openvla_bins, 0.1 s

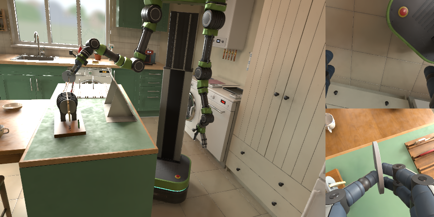R -605 -237 1370, -65 68 34, -2 -45 89, 0, tips 0 -9 145, 12 8 147, -12 8 147. L 297 272 1668, -6 96 26, -40 -26 88, 126, tips 0 75 145, 12 -74 147, -12 -74 147. Base. Camera 1427, 9 -93 -34

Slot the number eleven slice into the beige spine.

133 132 111 129 118 122 0 128 128 128 128 128 128 128 128 128 128 128 128 128 128 128 255 128 128 128 128 128 128 128 128 128 128 128 128
